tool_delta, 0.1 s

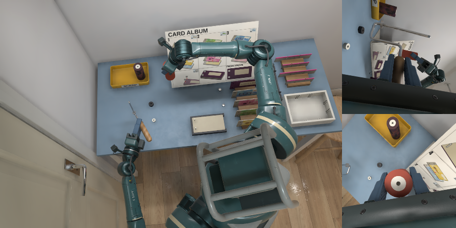R -97 1082 657, -36 91 21, 48 -1 88, 44. L -225 1169 435, 22 2 97, -1 -100 2, 21. Base. Camera 2119, -7 93 37, 100 7 0

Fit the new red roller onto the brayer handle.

R500500499500500500490 L499501500500500500479 B510511505
